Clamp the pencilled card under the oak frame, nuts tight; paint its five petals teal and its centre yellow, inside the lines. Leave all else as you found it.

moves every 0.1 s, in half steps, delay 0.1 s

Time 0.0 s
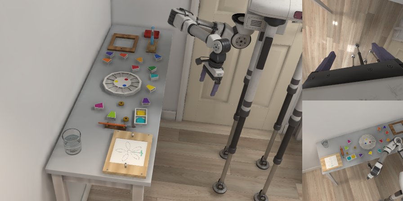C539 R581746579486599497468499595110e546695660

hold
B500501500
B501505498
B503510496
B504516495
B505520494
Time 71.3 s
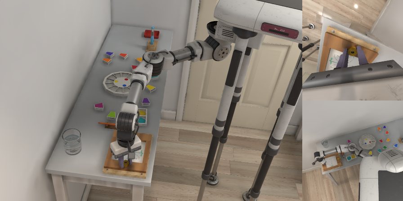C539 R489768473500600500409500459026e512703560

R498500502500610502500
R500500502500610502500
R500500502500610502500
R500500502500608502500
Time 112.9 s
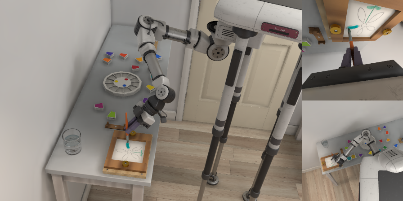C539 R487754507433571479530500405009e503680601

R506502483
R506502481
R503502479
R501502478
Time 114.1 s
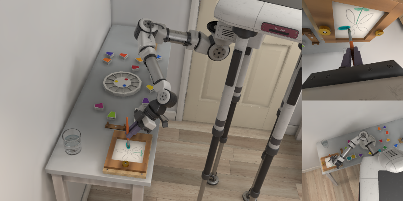C539 R488753500433571479530500405009e504681594

R485494482
R483500480
R481504480
R486506488
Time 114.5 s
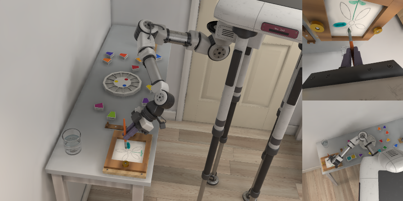C539 R485753496433572479530500405009e504682593

R493506495
R490504497
R482502498
R480502499
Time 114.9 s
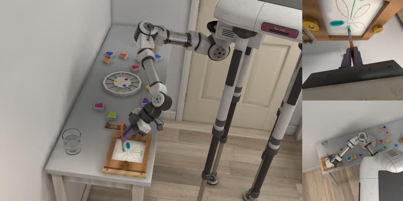C539 R482754495433571479530500405009e504683591

R480502501
R480502503
R483502506
R485502506
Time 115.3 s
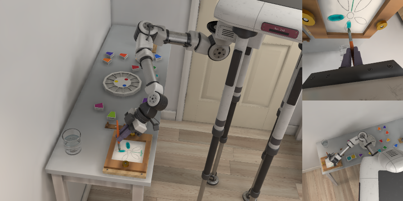C539 R478754495433571479530500405009e504683592

R489502506
R499502504
R506502503
R514502502
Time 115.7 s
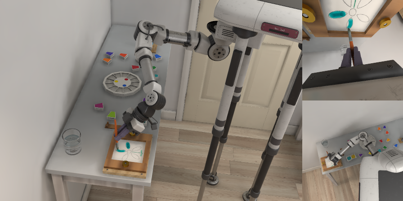C539 R477754496433571479530500405009e503683594

R518502502
R520502499
R520502495
R521502493
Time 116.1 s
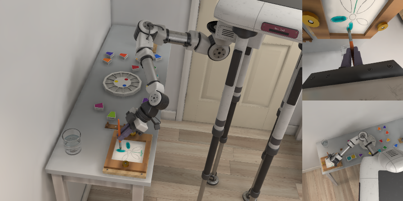C539 R480754496433571479530500405009e504683593

R521502493
R515502494
hold
hold
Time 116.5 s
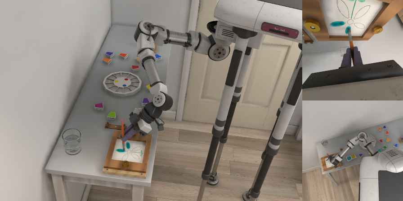C539 R484754495433571479530500405009e504682591

hold
R502498498
R503494495
R507494489
R509494481
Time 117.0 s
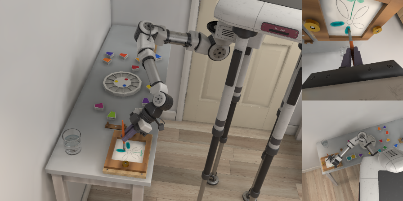C539 R484753495433572479530500405009e504682591

R513498476
R513504476
R508508485
R503506494
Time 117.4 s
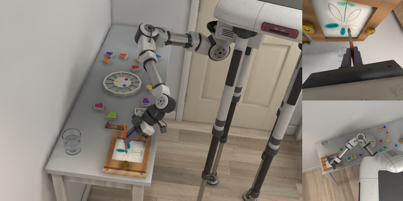C539 R487753490434572479530500405009e505683586

R499504490
R497502480
R495502478
R493502481
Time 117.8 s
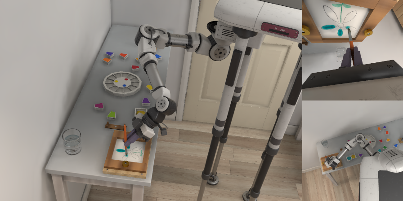C539 R487754487433571479530500405009e505684584

R492502483
R490502485
R488502487
R491502491
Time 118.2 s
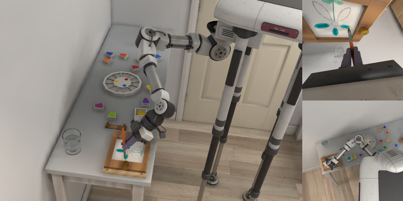C539 R485754484433572479530500405009e506685581

R496502499
R499502508
R502502514
R504502518
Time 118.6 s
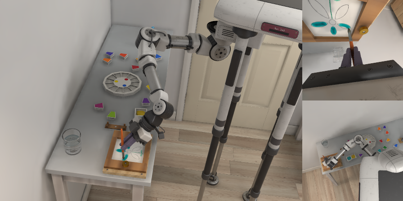C539 R484754483433571479530500405009e506685581

R507502519
R507502519
R511502519
R513502518
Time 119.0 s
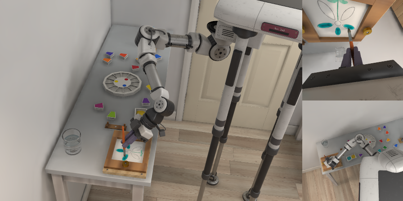C539 R485754487433571478530499405009e505684584

R510502513
hold
hold
hold
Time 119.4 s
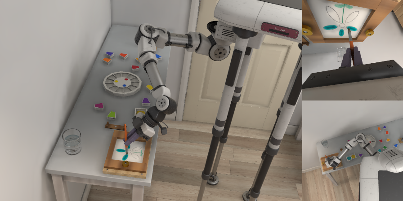C539 R487754489433571479530500405009e505683586

R500492500
R500480502
R502462516500504502500
R509450533500512502500
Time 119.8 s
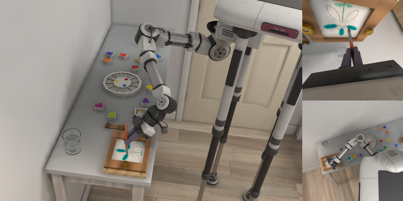C539 R487752490433572479530500405009e505682586

R517460564500522500500
R523476592500530500500e499480540
R526488605500534502500
R529496609500536502500
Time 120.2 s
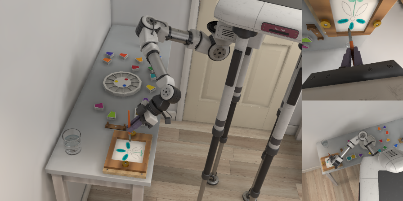C539 R490744502431571488516499401009e506676593

R529502609502538502500
R529508609502538502500
R529512609502536502500
R528516605500536502500
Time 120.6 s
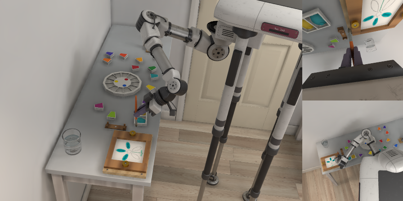C539 R497744525429570507490500400009e506673601

R525520592500532500500e495514535
R520524572502524500500
R512524543502514500500
R506522517
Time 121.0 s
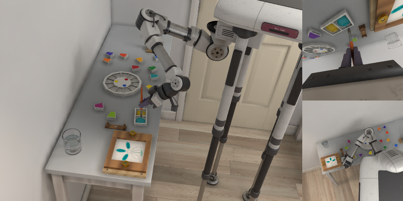C539 R502748545432570522469500405009e505675608

R503514504500502500500
R500506500
hold
hold
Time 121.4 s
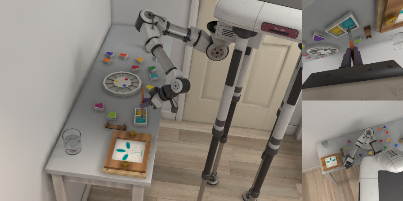C539 R502751547432569524466500406009e504677608

hold
R500504500
R498508502
R498510502
R498510502
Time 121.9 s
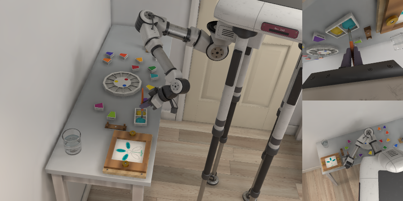C539 R502752547432569524466500406009e504677608

R498510500
R498510500
R498510502
R498510502
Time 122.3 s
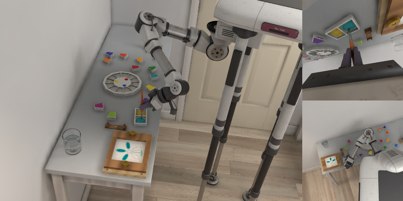C539 R502754547432569524466500406009e504678608

R498510500
R498510500
R500510500
R500510500
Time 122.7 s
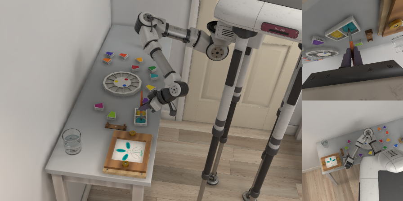C539 R501757548432569524466500406009e504679608

R500500500
hold
hold
hold
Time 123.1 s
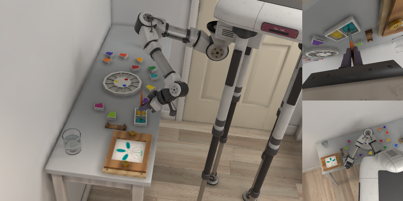C539 R501757548432569524466500406009e504679608

hold
hold
R503500504
R503502508
R504502512
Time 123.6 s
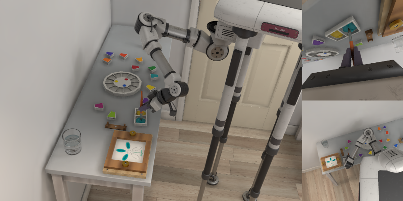C539 R501757548432569524466500406009e504679608

R506502513
R501502504
R497502492
R494502485
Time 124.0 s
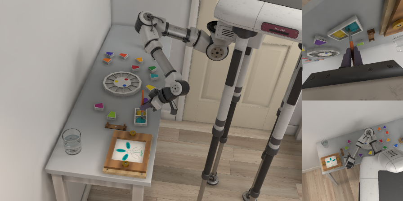C539 R502757550432569524466500406009e504679609

R491502481
R491502481
R494502483
R497502494
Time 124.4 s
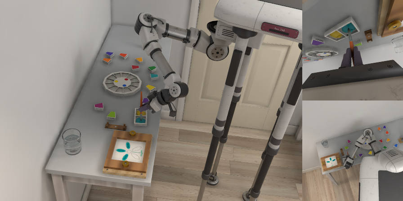C539 R501757546432569525466501406009e504679606

R501502508
R504502518
R507502521
R507502519
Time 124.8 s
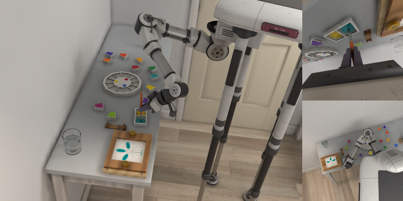C539 R501757547432569524466499406009e504679607

R506502515
R501502504
R497502492
R494502485
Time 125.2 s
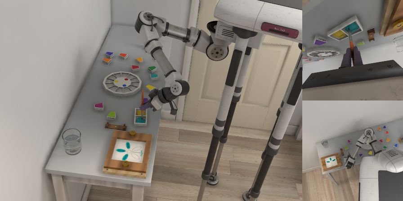C539 R502757550432569524466500406009e504679609

R491502481
R491502479
R494502483
R497502496
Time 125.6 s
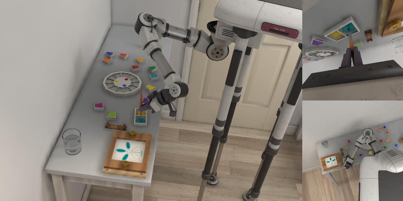C539 R501757546432569525466501406009e504679606

R503502508
R504502516
R507502519
R507502521
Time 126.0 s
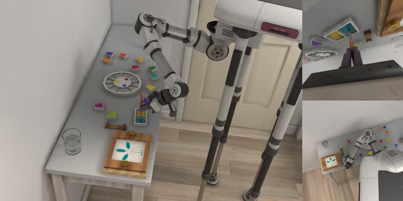C539 R501757547432569524466499406009e504679607

R506502517
R501498508
R498492498
R497492494
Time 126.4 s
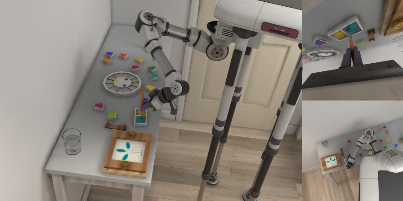C539 R502757550432569524466500406009e504678609

hold
hold
hold
R500490498
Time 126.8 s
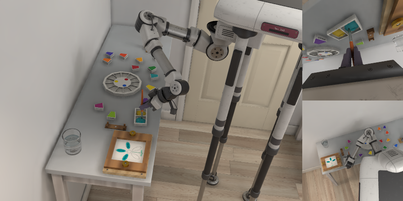C539 R502756549432569524466500406009e504678609

R499478494
R495466478500494500500
R492460455500486500500e505484489
R488464425500476500500
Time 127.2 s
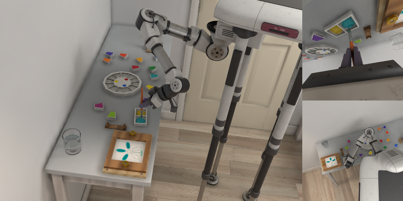C539 R501750546432569522469500405009e505675609

R485474403500468498500
R483480391500464498500
R485484389498464498500
R485488389498464500500
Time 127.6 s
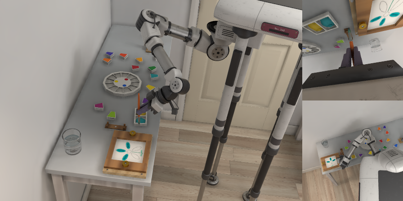C539 R498745525429570507491501400009e506673601

R485494389500464500500
R483500389500464498500
R486504393500464498500
R488518413498470498500
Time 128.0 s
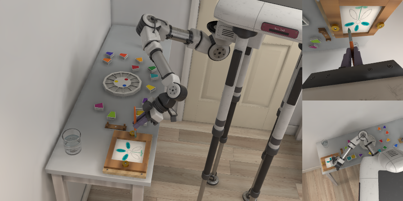C539 R495743502431571488517501401009e506674591

R491534437498478500500
R495534466500488500500
R500526488
R500516500
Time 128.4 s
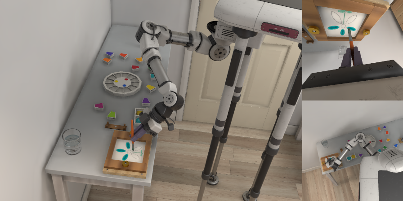C539 R494749490433571479530500405009e506679585

hold
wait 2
R500502500
R500506500
R502510500
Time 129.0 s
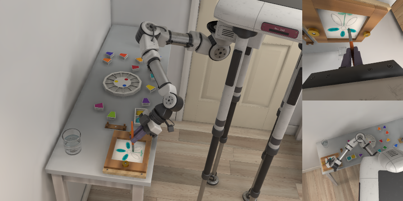C539 R493751490433571479530500405009e506680585

R502510500
R502510500
R500510500
R500510500
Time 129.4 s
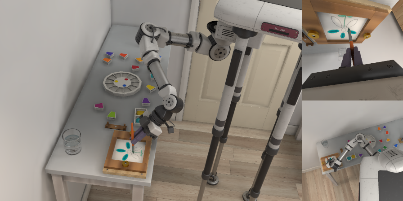C539 R494753490433571479530500405009e506681584

R500510500
R500510498e495514505
R500500500e500500500
hold
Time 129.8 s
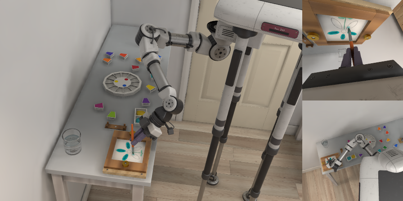C539 R494754490433571479530500405009e505683584

hold
hold
hold
hold
R507500495
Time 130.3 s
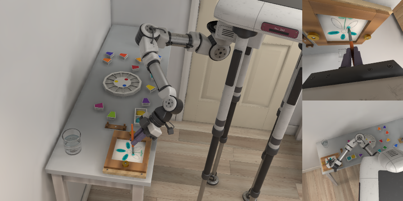C539 R494754490433571479530500405009e506682584

R515500492
R517502490
R515502490
R513500488
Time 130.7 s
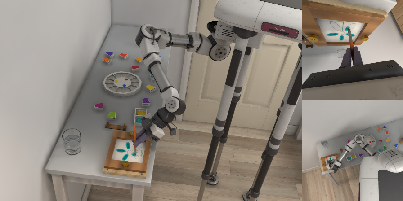C539 R496754489433571479530500405009e506682582

R512500486
R510502485
R505502489498500500500
R497500496
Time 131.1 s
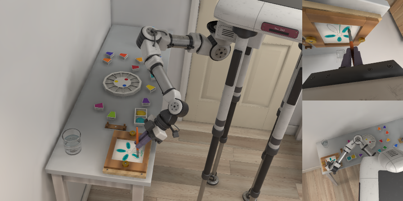C539 R499754486433571479530500405009e507683578

R492502503
R487502506
R485500510
R484500512
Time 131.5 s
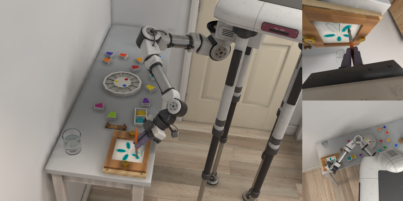C539 R497754486433571478530499405009e507683579

R486502514
R486502516
R486500518
R492502513
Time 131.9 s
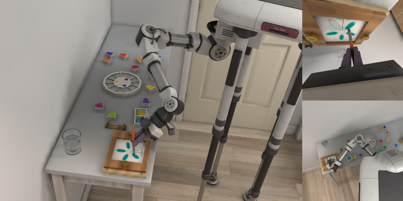C539 R494754489433571478530499405009e506682583

hold
hold
hold
R500498502
R501494504
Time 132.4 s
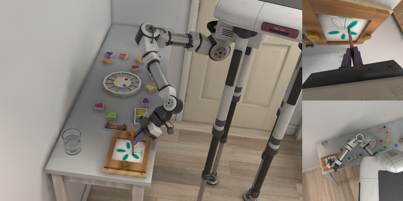C539 R493754491433571478530500405009e505682584

R502494512
R501494522
R502498528
R503504526
